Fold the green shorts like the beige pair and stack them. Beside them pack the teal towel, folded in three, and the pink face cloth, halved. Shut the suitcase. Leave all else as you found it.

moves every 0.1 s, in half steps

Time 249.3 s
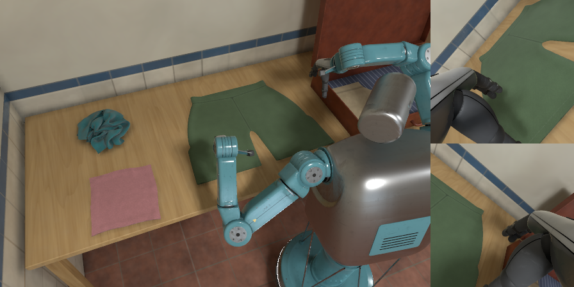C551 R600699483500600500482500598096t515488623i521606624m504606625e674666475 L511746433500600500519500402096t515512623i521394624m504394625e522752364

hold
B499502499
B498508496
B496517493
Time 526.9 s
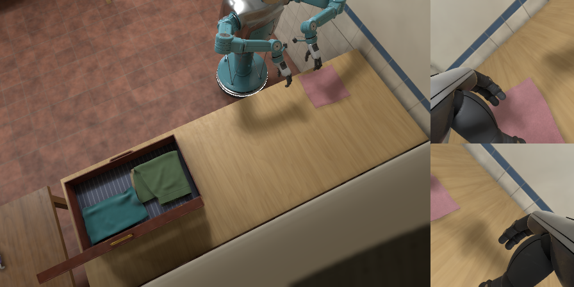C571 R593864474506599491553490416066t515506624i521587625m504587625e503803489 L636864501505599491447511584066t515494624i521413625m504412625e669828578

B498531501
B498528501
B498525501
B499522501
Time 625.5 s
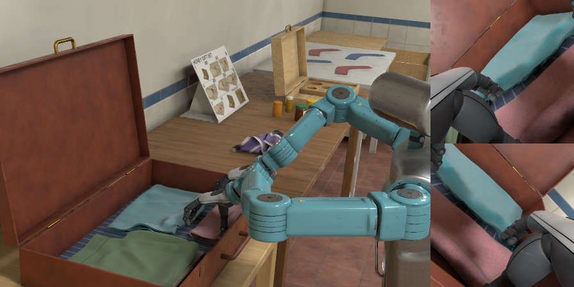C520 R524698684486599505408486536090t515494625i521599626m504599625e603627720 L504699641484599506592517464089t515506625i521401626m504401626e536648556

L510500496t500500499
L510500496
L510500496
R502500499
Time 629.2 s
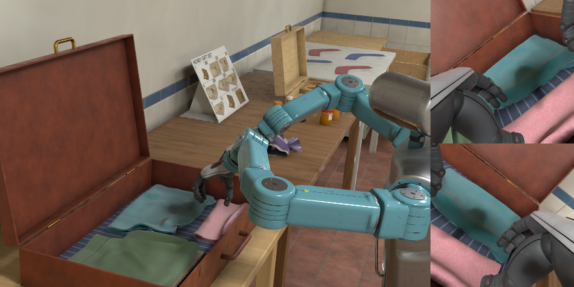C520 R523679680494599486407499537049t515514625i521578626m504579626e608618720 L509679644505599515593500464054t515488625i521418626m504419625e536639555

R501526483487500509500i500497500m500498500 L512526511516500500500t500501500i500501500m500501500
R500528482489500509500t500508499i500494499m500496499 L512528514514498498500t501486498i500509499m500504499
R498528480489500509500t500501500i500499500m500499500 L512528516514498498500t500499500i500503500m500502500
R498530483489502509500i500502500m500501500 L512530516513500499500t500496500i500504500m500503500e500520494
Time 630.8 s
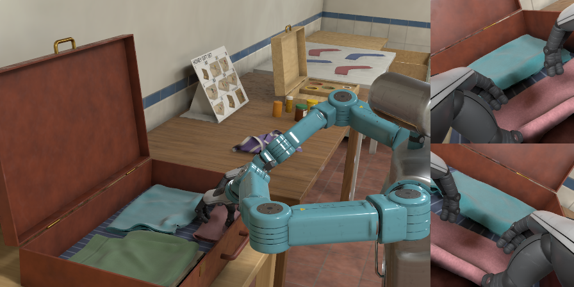C520 R521696675483595473408494538046t515516625i521577625m504578625e606631724 L511697649506595531594505465046t515484624i521423625m504423625e537652552

R491508502 L491506505
R494508502 L494508502
R496510501 L497510500
R498512501 L500512500
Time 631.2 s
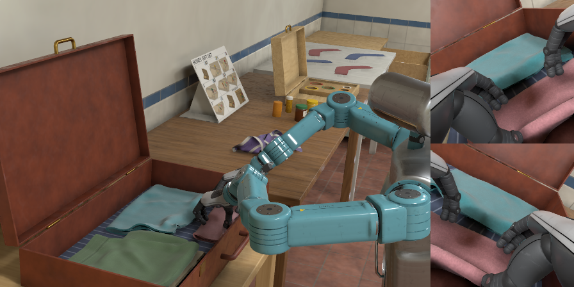C520 R520699675483595473408494538046t515516625i521577625m504578625e605632723 L510699650506595531594505465046t515484624i521423625m504423625e537653552

R500512500 L500512500
R500510500 L500510500
R500508500 L500508500
L500506500
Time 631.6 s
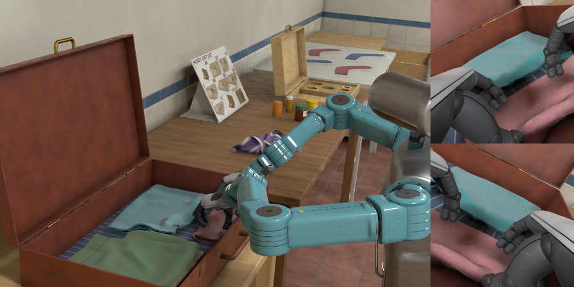C520 R520700675483595473408494538046t515516625i521577625m504578625e605633723 L510700650506595531594505465046t516483624i521423625m504423625e537654552

R500504500 L500506500
hold
Lt499501500m500500501
hold
Rt499500499
Rm500499500 Lt498509500
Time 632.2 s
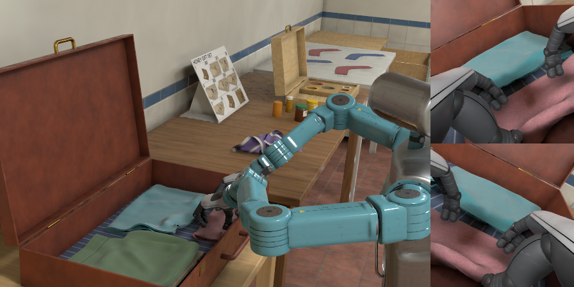C520 R520701675483595473408494538046t516516624i521577625m504578625e605634723 L510700650506595531594505465045t516483624i521423625m504423626e537654552

Lt496514501
Lt496515501
Lt496513500
Rt499501501 Lt496514499
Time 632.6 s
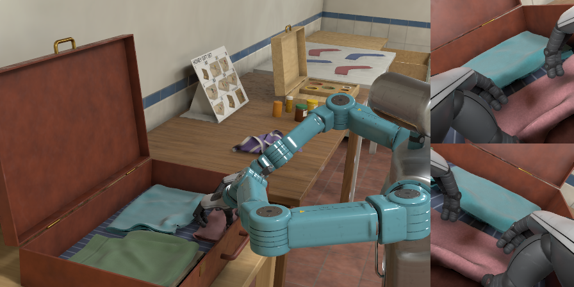C520 R520701675483595473408494538046t515516624i521577625m504577625e605634723 L510700650506595532594505465058t514496626i521423625m504423626e537654552

Rm501500500 L500504500t496515498
Lt497512497
hold
hold
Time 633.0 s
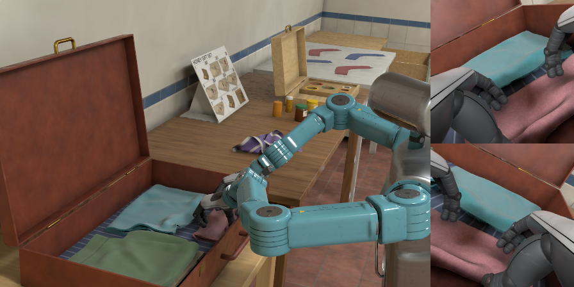C520 R520701675483595473408494538046t515517625i521577625m505577625e605634723 L510701650506595531594505465071t511509623i521423625m504423626e537654552

hold
Rt498494500
Rt496482500 Lt499501500
Rt496484501
Rt496486500
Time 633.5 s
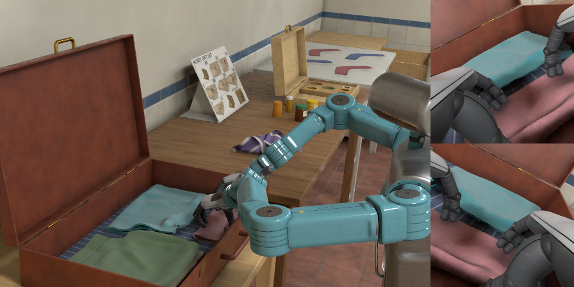C520 R520701675483595473408494538056t513506625i521577625m505577625e605634723 L510701650506595531594505465073t510512623i521423625m504423626e537654552

Rt497486498
hold
hold
Rt499497499
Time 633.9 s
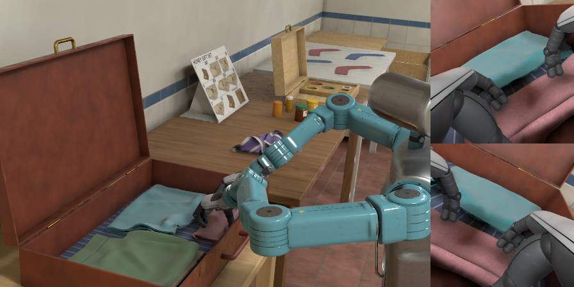C520 R520701675483595473408494538072t510490623i521577625m505577625e605634723 L510701650506595531594506465073t510512623i521423625m504423626e537654552

hold
hold
R499494498497500497500t506504502i500498500m499498500 L501496502499500498500t505495502i500502500m500502500
R499488498498498494500t506510502i500495500m499495500 L501488502499502496500t505489502i500505500m500506500
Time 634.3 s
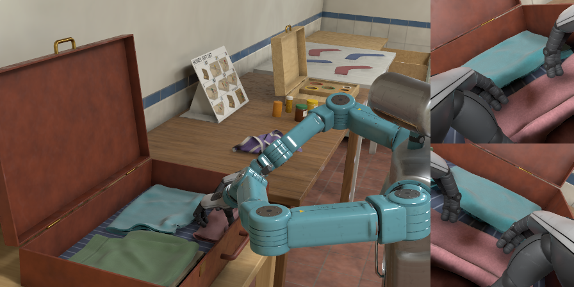C520 R520700675484595472408496538070t512491624i521576625m504576625e605633723 L510700650507595531594505465070t513509624i521424625m504424626e537654553

R499480498499498493500t504514501i500495500 L501482502498502494500t504486501
R502476499498498491500i500495500m500495500 L502476499496502493500t501489500i500505500m500506500
R504474499496496490500t500509499i500495500m500495500 L504474499496504490500t500491500i500505500
R504478499495496488500t500510500 L506476498497504487500t500489500e498476501
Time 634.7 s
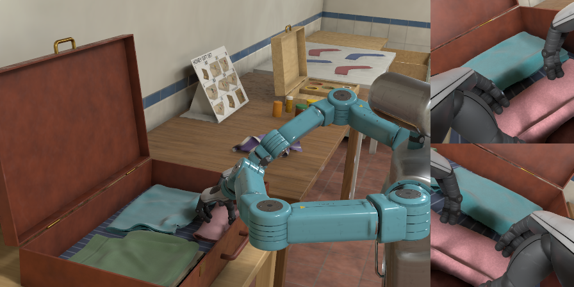C520 R521695675491595470407503535049t515506624i521570625m504570625e605630722 L511695649514595529593498463048t515494625i521430625m504431626e536651553

R506482498495496488500t500513500 L509482498495504488500t500489500
R507486496495494488500t500513500 L510486496495504488500t500489500
R509492498495496488500t500513500 L510492496495504488500t500488500
R509496498495496488500t501506499i500496499m500498499 L510496496495504488500t500494499i500504499m500502499
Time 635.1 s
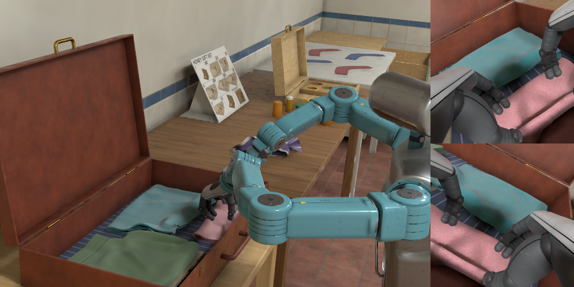C520 R523692674500594466406512532032t515521624i521568625m504568625e605628722 L514693649523594524591488461033t515480625i521432625m504431626e536648554

R507500496495496488500t501516496i500488497m500494498 L512500495495504488500t501482496i499512497m500507498
R509504495496496490500t500503500i500501500m500501500 L512502495496504490500t500496500i500499500m499500500
R509506495t500506499i500499500m500499500 L510504496t500493499i500501500m500501500
R507506499499498496500t499496502i500507502m500503502 L509506498499502496500t499504502i500493502m500496501
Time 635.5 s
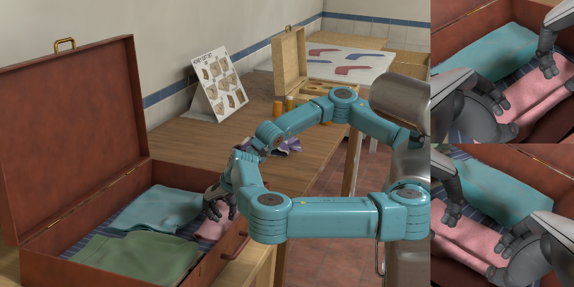C520 R524693673506593464406518530022t515528623i521564625m504567625e605628722 L516693648529593522589482459022t515472624i521436624m504434625e536647554

R506508500t500497501i500504501m500502501 L506508498t500503501i500496501
R503510500 L503510497
R502510499 L502512499
R502510499 L500512500
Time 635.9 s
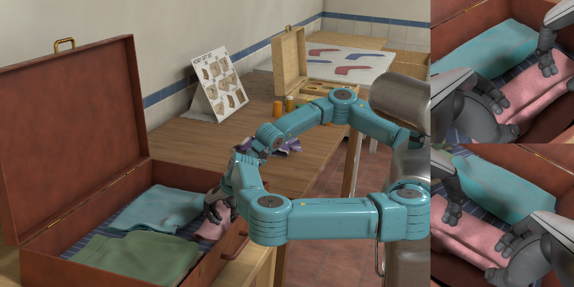C520 R525695673508593464406519529028t515526624i521568626m504568626e605629722 L517695647530593522589481458028t515474625i521432626m504432625e536648554

R500512500 L500512500
R500514500 L500512500
R500512500e497498497 L500510500
R500510500 L500508500
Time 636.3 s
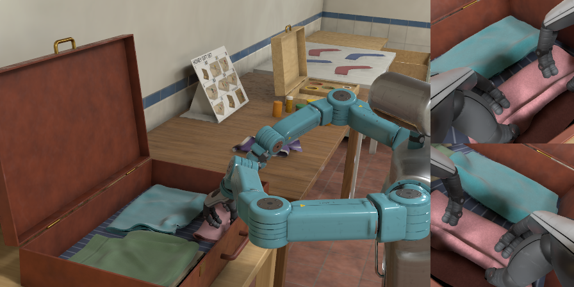C520 R525698673508593464406519529028t515525624i521568626m504568626e605630722 L517698647530593521589481458028t515475625i521432626m504431625e536650554

L500506500
hold
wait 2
Rt500505500i500494500m500494500 Lt500494500i500506500m500505500
hold
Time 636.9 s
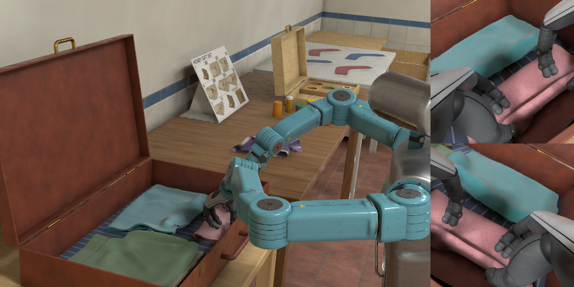C520 R525698673508593464406519529028t515526624i521568626m504568626e604630722 L517698647530593522589481458028t515474625i521432626m504432625e536650554

R500502500t500505500i500494500m500494500 Lt500494500i500506500m500505500
Rt500504500i500494500m500494500 Lt500495500i500506500m500505500
Rt500504500i500494500m500494500 Lt500495500i500506500m500505500
Rt500504500i500493499m500494499 Lt500495500i500506500m500505500
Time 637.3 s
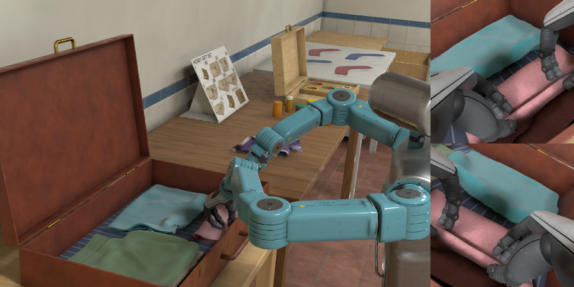C520 R525698673508593464406519529012t515532624i521559626m504559626e604630722 L517698647530593522589481458011t515466625i521441626m504439625e536650554

Rt500504500i500493499m500494499 Lt500495500i500506500m500505500
Rt500504500i500494500m500495500 Lt500495500i500506500m500505500
Rt500504500i500496500m500495500 Lt500495500i500507499m500506500
Rt499504500i500495499m500495500 Lt500493499i500508498m500506499
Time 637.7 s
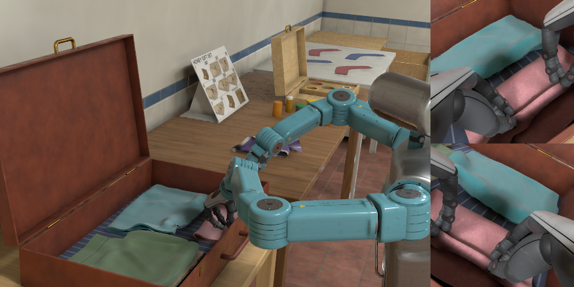C520 R525698673508593464406519529001t516537624i521552626m504553626e604630722 L517698647530593522589481458002t516463625i521446626m504445626e536650554

Rt499505500i500495499m500494500 Lt500492499m500506499
Rt500506500 Lt500496499i500504499m500506499
Rt500507499 Lt500494498m500502499
Rt500508499 Lt501481493i498512495m501505497
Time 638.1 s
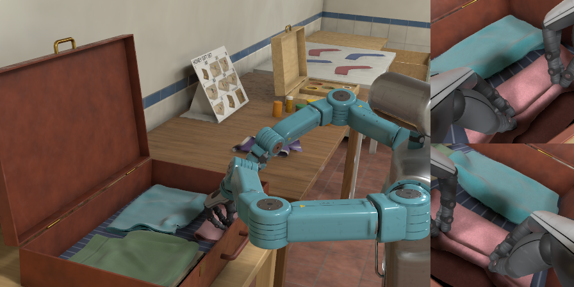C520 R525698673508593464406519529000t515538626i521549625m504549627e604630722 L517698647530593522589481458000t515464626i522448626m504449626e536650554

Rt500508499 Lt503468487i497520491m501509495
Rt501509497i499495498m501496498 Lt504461480i497525487m501512493
Rt502522491i498486494m501493496 Lt504465482i497521489
Rt504532483i497478489m501489493
